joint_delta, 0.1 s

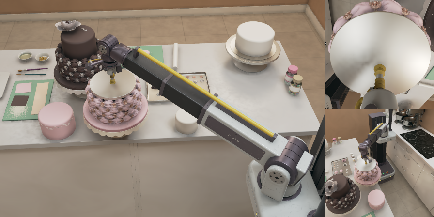R joints 37 104 160 160 0 -103 -62, 671 -470 276, 0 0 -100, 42 -91 0, 40. Torso joints 691. Camera 537 854 1374, -4 -72 -69, -100 6 0

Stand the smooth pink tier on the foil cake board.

R498509503503500491502500
